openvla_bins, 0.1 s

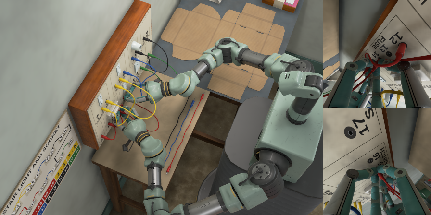R -138 -40 1697, -95 20 23, 21 98 0, 2, tips 0 -6 142, 10 2 144, -11 0 145. L -162 19 1666, -57 -61 55, -81 31 -50, 9, tips 0 11 143, 10 -9 145, -9 -8 145. Base. Camera 1660, 0 -49 -87

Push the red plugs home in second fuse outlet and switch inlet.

129 128 128 128 128 128 37 128 128 128 128 129 128 128 128 128 129 128 127 128 128 128 41 128 129 129 129 128 129 127 128 128 128 128 128
